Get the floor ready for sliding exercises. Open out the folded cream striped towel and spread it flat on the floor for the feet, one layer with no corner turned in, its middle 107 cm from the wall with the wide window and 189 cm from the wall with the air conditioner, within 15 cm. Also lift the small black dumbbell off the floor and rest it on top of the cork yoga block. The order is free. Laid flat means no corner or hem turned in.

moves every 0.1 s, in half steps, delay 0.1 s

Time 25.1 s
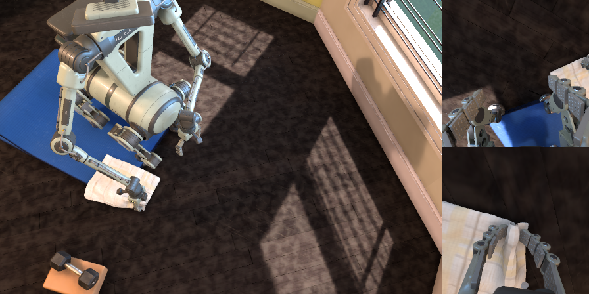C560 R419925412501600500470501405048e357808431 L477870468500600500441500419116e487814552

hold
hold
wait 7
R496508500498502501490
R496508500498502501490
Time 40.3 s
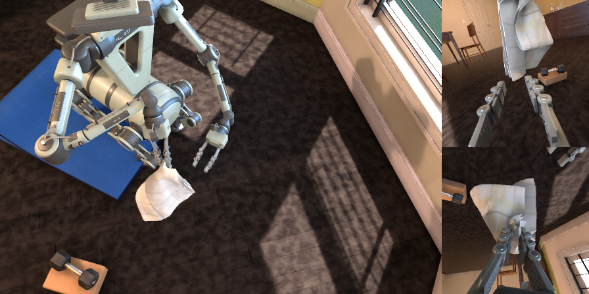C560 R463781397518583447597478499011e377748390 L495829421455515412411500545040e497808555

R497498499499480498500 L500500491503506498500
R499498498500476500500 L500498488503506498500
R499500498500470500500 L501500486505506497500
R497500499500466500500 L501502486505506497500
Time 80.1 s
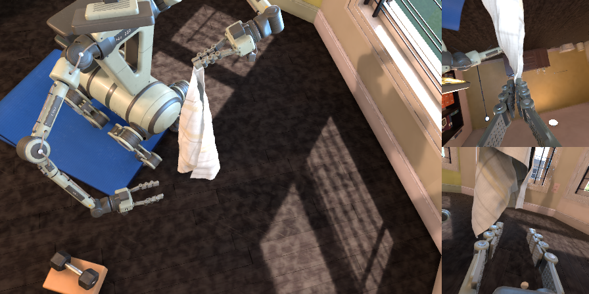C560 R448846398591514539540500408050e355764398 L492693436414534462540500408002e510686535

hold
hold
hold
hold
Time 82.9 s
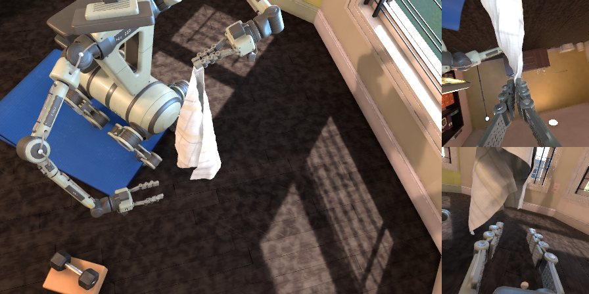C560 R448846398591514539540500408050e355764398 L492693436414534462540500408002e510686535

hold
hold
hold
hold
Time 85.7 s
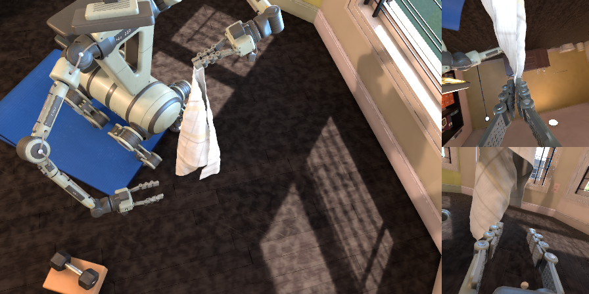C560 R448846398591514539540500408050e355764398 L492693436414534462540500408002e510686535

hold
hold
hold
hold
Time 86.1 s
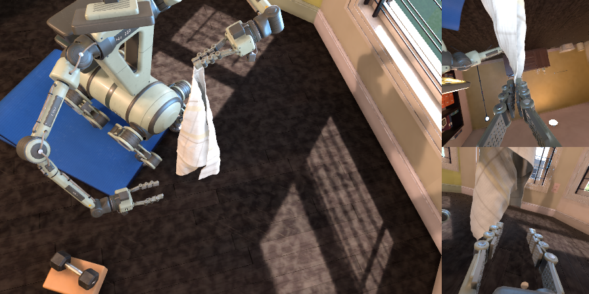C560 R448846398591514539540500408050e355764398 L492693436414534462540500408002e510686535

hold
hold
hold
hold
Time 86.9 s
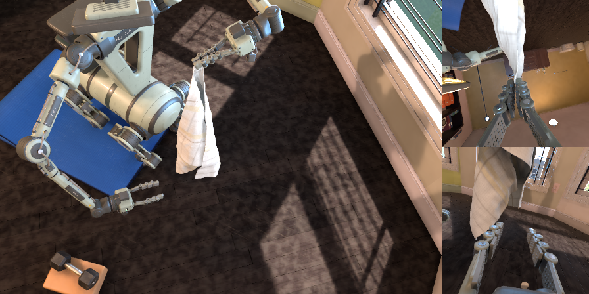C560 R448846398591514539540500408050e355764398 L492693436414534462540500408002e510686535

hold
hold
hold
hold
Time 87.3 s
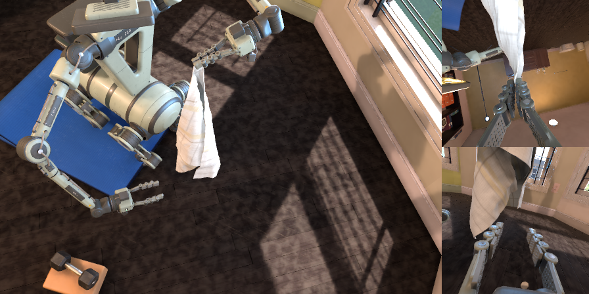C560 R448846398591514539540500408050e355764398 L492693436414534462540500408002e510686535

hold
hold
hold
hold
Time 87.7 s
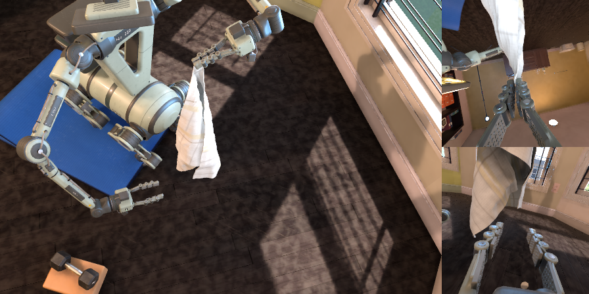C560 R448846398591514539540500408050e355764398 L492693436414534462540500408002e510686535

hold
hold
hold
hold
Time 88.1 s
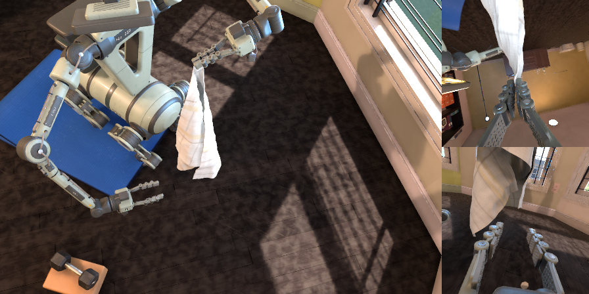C560 R448846398591514539540500408050e355764398 L492693436414534462540500408002e510686535

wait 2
R512498505
R529498511500504500500
R552494519501508497500
R567494527501510497500e523510496
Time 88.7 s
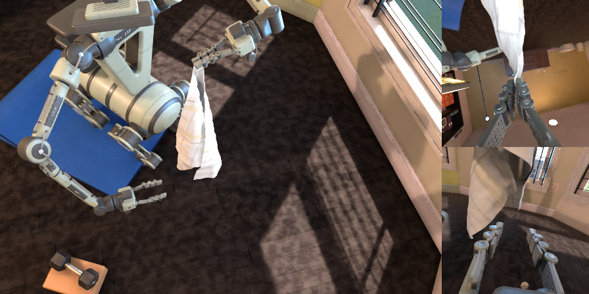C560 R454845400592513537537500407050e356766398 L492693436414534462540500408002e510686535

R577492531501510497500
R579492531501512497500
R571494529502512499500
R558494525500508500500
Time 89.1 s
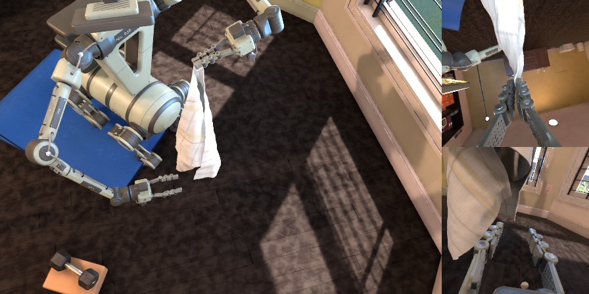C560 R471844407595511529529500404050e362769398 L492693436414534462540500408002e510685535

R536496515499504498500
R517498506
R505500502500502500500
hold
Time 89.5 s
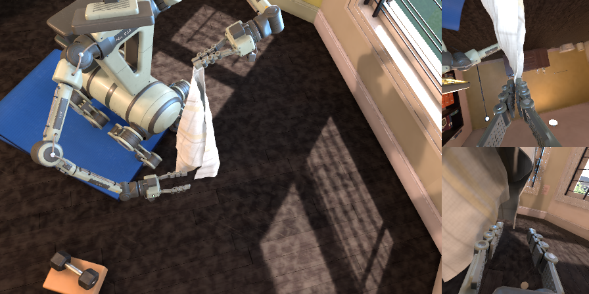C560 R476843409596510527527500404050e363771398 L492693436414534462540500408002e510685535

hold
hold
hold
hold
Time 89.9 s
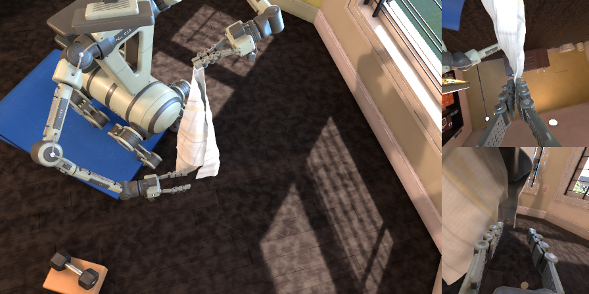C560 R476843409596510526527500404050e363771398 L492693436414534462540500408002e510685535

hold
R499498498
hold
hold
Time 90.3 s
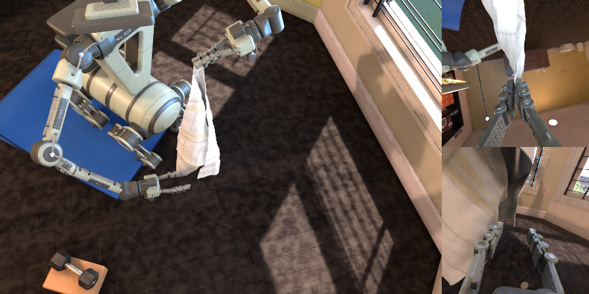C560 R476843409596510526527500404050e363771398 L492693436414534462540500408002e510685535

hold
hold
R506502503500500500492
R516502505
R527502508
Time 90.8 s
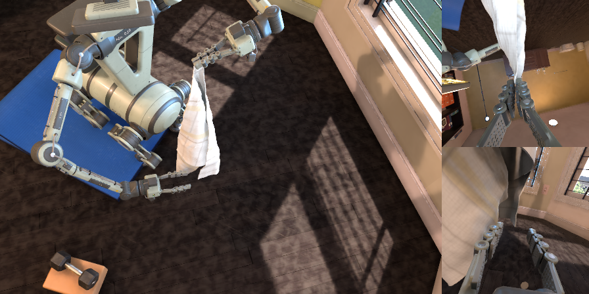C560 R478843410596510527527500404050e364772398 L492693436414534462540500408002e510685535

R535502510
R541504512
R544504512
R544504512
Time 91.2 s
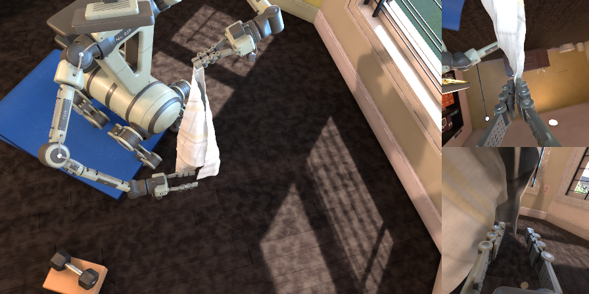C560 R486844412596510527527500404042e370775399 L492693436414534462540500408002e510685535

R538504511500500500460
R525502509500500500460
R514500504500500500464
hold
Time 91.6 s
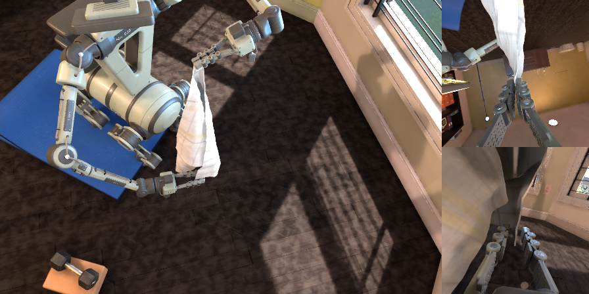C560 R492844414596510527527500404012e374777399 L492693436414534462540500408002e510685535

hold
R497498499
R495496498
R485490494
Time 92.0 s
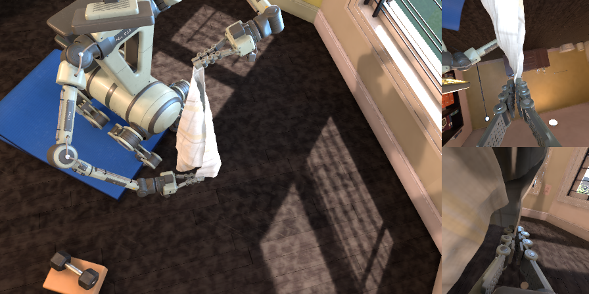C560 R492844414596510527527500404003e373777399 L492693436414534462540500408002e510685535

R478482494
R476480495500500500500
R481484495e484480493
R489492497
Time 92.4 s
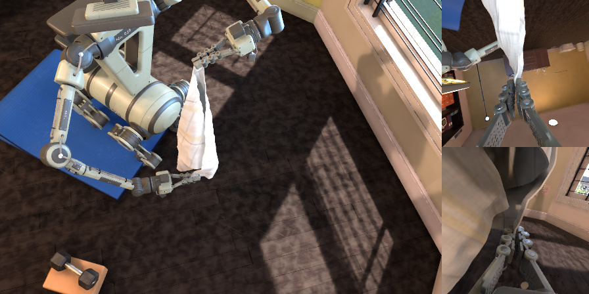C560 R487840412596511526527500404003e369773398 L492693436414534462540500408002e510686535

hold
hold
hold
hold
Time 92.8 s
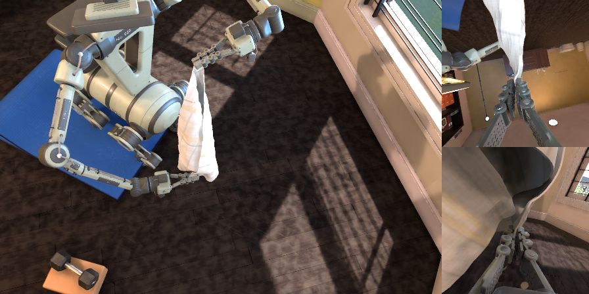C560 R487840412596510527527500404003e369773398 L492693436414534462540500408002e510686535

hold
hold
hold
hold
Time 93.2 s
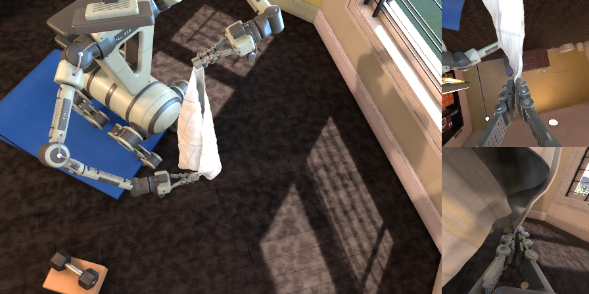C560 R487840412596510527527500404003e369773398 L492693436414534462540500408002e510686535

hold
hold
hold
hold
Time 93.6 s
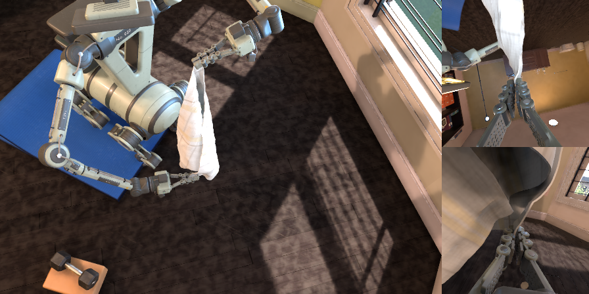C560 R487840412596510527527500404003e369773398 L492693436414534462540500408002e510686535

hold
hold
hold
hold
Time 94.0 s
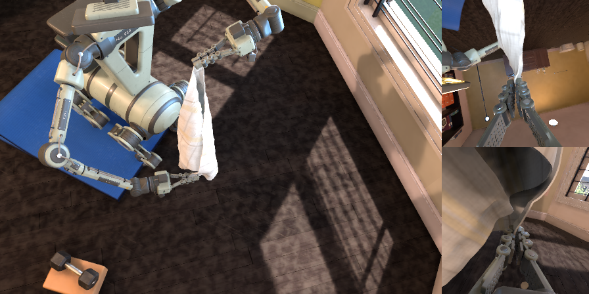C560 R487840412596510527527500404003e369773398 L492693436414534462540500408002e510686535

hold
hold
hold
hold
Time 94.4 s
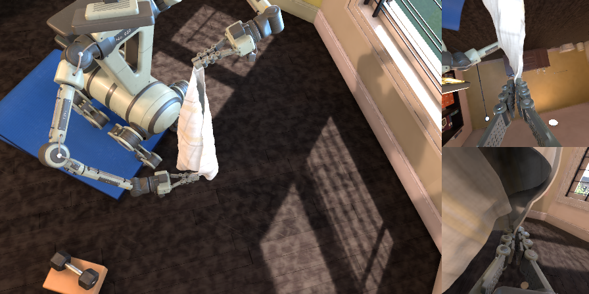C560 R487840412596510527527500404003e369773398 L492693436414534462540500408002e510686535

hold
hold
hold
hold
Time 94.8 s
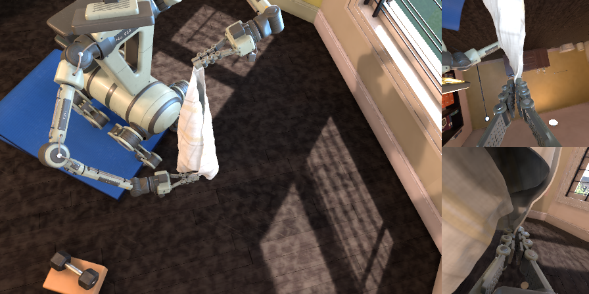C560 R487840412596510527527500404003e369773398 L492693436414534462540500408002e510686535

hold
hold
hold
hold
hold
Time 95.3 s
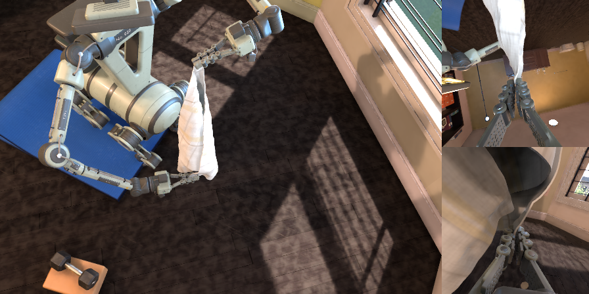C560 R487840412596510527527500404003e369773398 L492693436414534462540500408002e510686535

hold
hold
hold
hold
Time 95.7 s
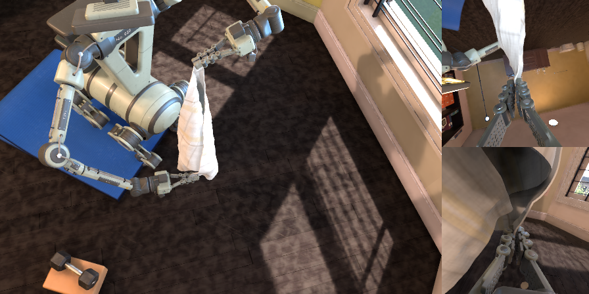C560 R487840412596510527527500404003e369773398 L492693436414534462540500408002e510686535

hold
hold
hold
hold
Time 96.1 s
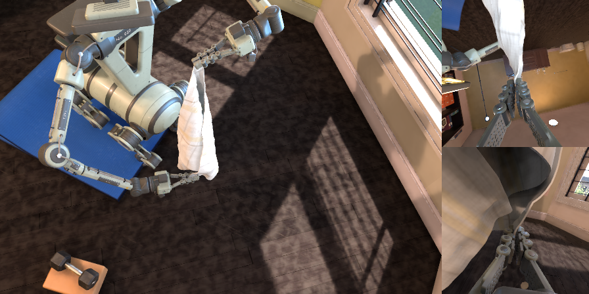C560 R487840412596510527527500404003e369773398 L492693436414534462540500408002e510686535

hold
hold
hold
hold
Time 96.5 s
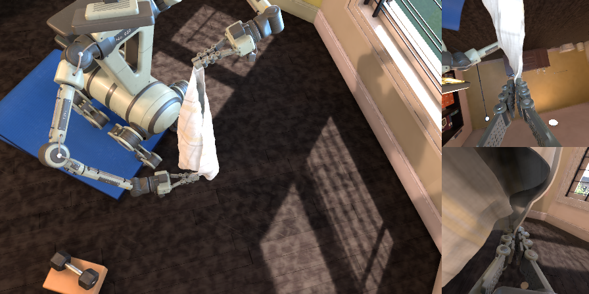C560 R487840412596510527527500404003e369773398 L492693436414534462540500408002e510686535

hold
hold
hold
hold
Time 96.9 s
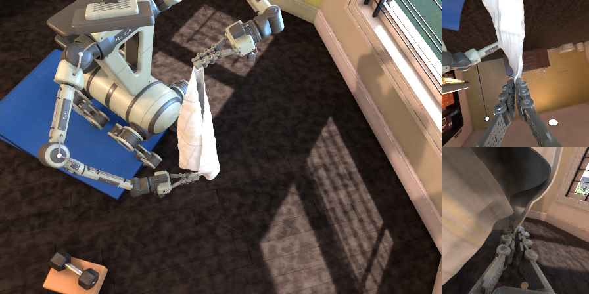C560 R487840412596510527527500404003e369773398 L492693436414534462540500408002e510686535

hold
R499498494498502501500 L501502502501502497500
R498496485495502503500 L502504503499504494500
R499496473492504502500 L503508505496506489500e503506496
R500494463489506504500 L505512509495510482500e499504494
R499492453485508506500 L509516511494512476500
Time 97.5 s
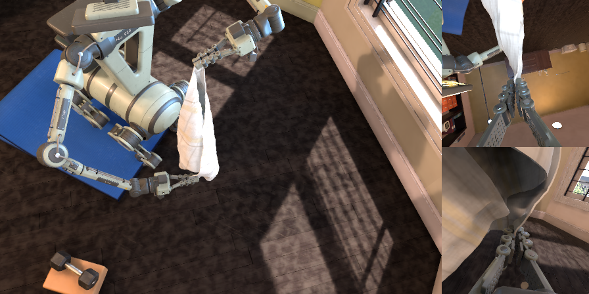C560 R487839408596513524524496403003e367771397 L493694437415539465537496407002e510686534

R497490445483510507500 L509518511492514473500
R496490440483510507500 L512520514490516469500
R498486439481510506500 L515520515491518468500
R498486439482512508500 L517522514491518468500
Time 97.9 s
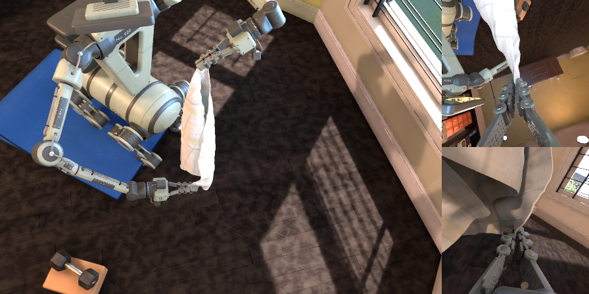C560 R486837396597521515518485403003e364767396 L495698439422555471524483404002e507684532

R498488439482512508500 L518524513491518468500
R500486443482510508500 L521524513491518468500
R498486444483510510500 L523524512493518467500
R500482443483510510500 L525524511493518467500
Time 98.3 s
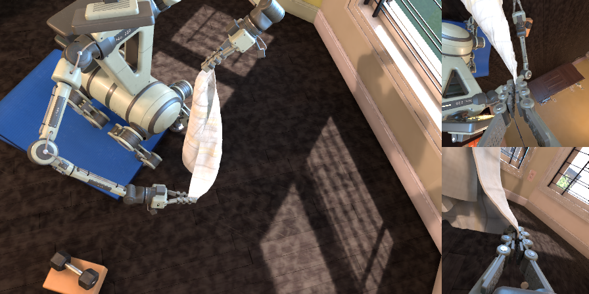C560 R486834383596528504512472405002e362764395 L500704442433571477505473404002e505682531

R501482444482508508500 L526524510491518468500e485484502
R499482445483508510500 L531526510494520469500e485486502
R499480445484510509500 L532528512494520469500e490486506
R500478447484508509500 L535528513494520469500
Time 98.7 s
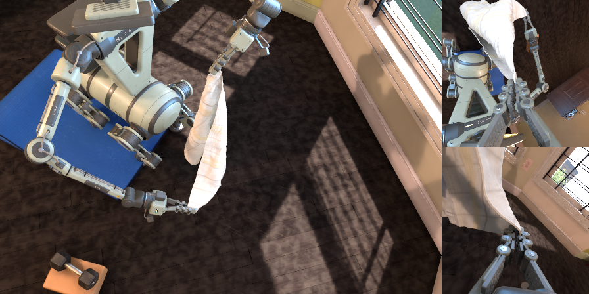C560 R486830371594535494508461408002e361760395 L506709444449584481484469406002e502679531

R502476451484508509500 L536528512493520467500
R503474452484506509500 L538528511494520469500
R504470454484506509500 L539528513496520468500e508498518
R503470457484506509500 L541530512496520468500
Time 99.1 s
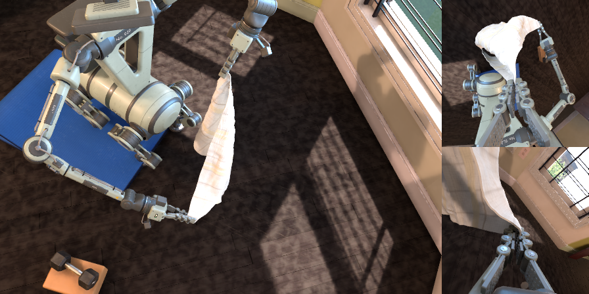C560 R486825360591539484507450413002e362757394 L514716447467593483463471412002e503678535

R504468459484506509500 L543530511494520469500
R505464460487504510500 L545530511495520471500
R508462461487504510500 L549530514497520470500e516506528
R510460465486504508500 L552530515496520468500e519508530
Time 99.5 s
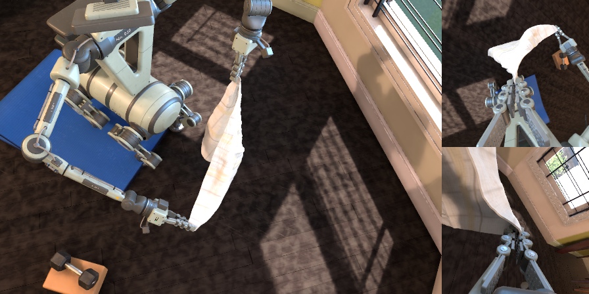C560 R488817351587543477507442419002e365750392 L524723450487598484444479420002e505678540

R512458468486502508500 L555534513494522469500e520510532
R516452471486502508500 L557534512496522468500e525514532
R519450473488502507500 L561536514497520470500e523514533
R523448476488500507500 L563536515497520470500
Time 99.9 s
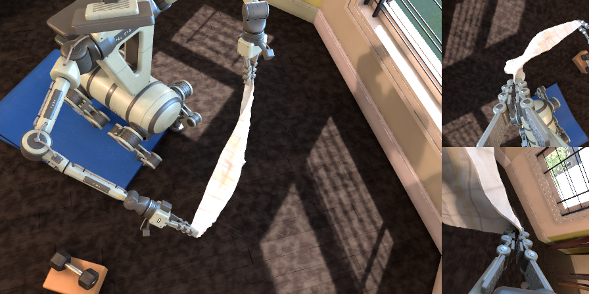C560 R491808344584546471510434425002e369741390 L536730452508598481428492431002e510681547

R525446479487500510500 L568538515496520468500e522518536
R527444483487500510500 L569538512496520468500e528526537
R528446484489498509500 L570538511494520469500
R531448485489498509500 L572540510496518468500
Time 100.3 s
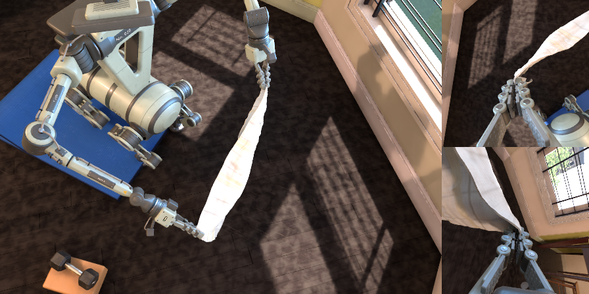C560 R496796340581548467514428432002e378727390 L551739455527593475418509443002e515685555

R531450490489498509500 L569540509497516470500e520526528
R527464494492498507500 L556534506497514474500e524534523
R520474495494498506500 L543524503498510480500
R518480495493500504500 L535518501498508485500
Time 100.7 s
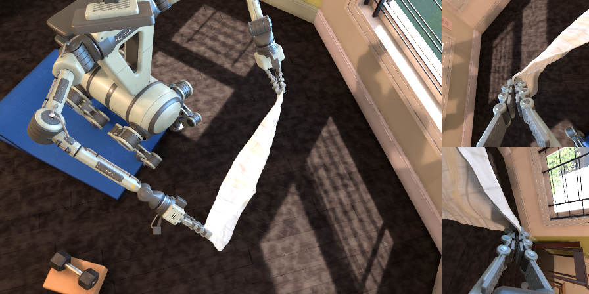C560 R502787338579550465520425437002e387715393 L565747457542585469416525452002e519691559

R516480496493500504500 L536518503498508485500
R524478498493498508500e517498502 L548528503498510480500
R536474498492496511500e521508500 L565538502497514474500
R551474501490492515500 L578544500497516470500
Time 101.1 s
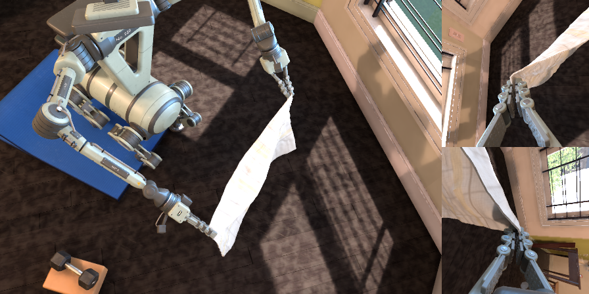C560 R506782336577551462522422441002e391713393 L575752457551578464417536458002e522695561

R559476504489492518500e542518502 L580546499499516469500
R553486500490496515500e548518503 L581546498499514469500
R550490500489496513500e544520505 L583546497499516469500
R551494501489496513500e551518508 L583544497500516470500
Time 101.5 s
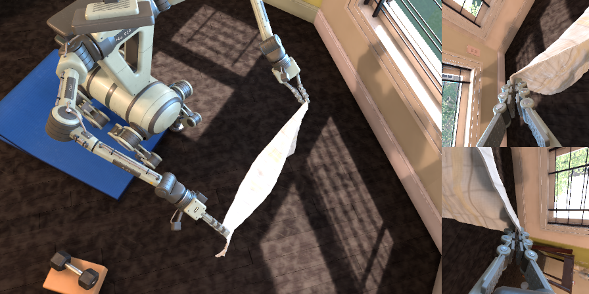C560 R518778337572557461534422448002e401718394 L592763457563564457422554468002e526703561

R548498501489498513500e553522509 L579544497501514472500
R547504501489498513500e551522513 L573542496500514475500
R542506502488498511500e552516515 L569540496501514477500
R539508504490498510500 L563536497502512478500
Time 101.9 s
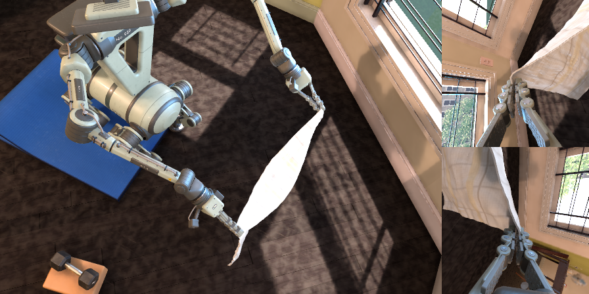C560 R528778337567561458543422455002e413722397 L609772456569552449431569477002e529714558

R534508504492498511500 L556532498501510481500
R529508502493498508500 L547526499500508484500
R523508503493500508500 L538522499502506487500
R515506503496500505500 L527514499501504490500
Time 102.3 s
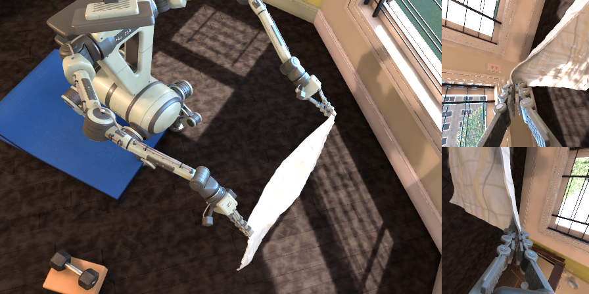C560 R535780338563564455550423460002e422725400 L620780456571543444439577483002e531723554

R510502501497500502500 L518508499501504493500
R503502498498500501500 L509504500
L504500500
hold
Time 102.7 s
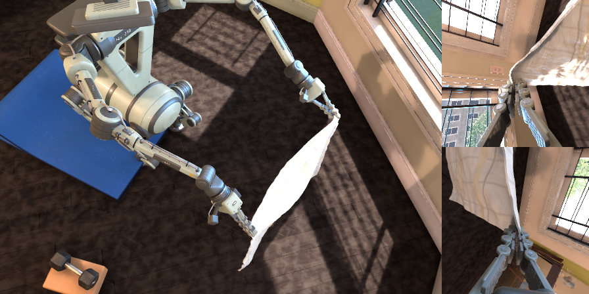C560 R537781338561564454551423462002e424725401 L624781455571541443442580485002e532726554

hold
hold
R500498500
hold
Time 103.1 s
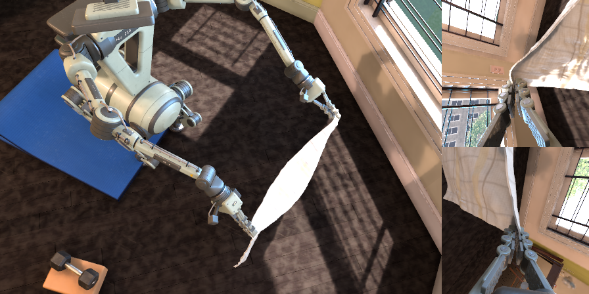C560 R537781338562564454551423462002e424725401 L624781455571541443442580485002e532726554

hold
hold
hold
hold
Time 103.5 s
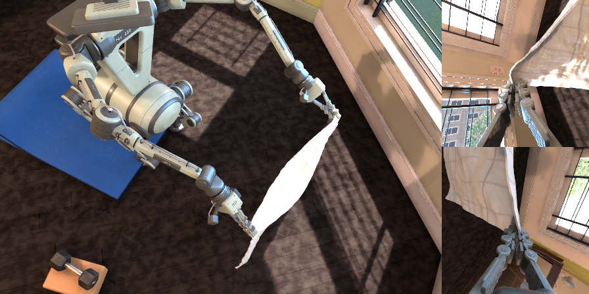C560 R537781338562564454551423462002e424725401 L624781455571541443442580485002e532726554

hold
hold
hold
hold
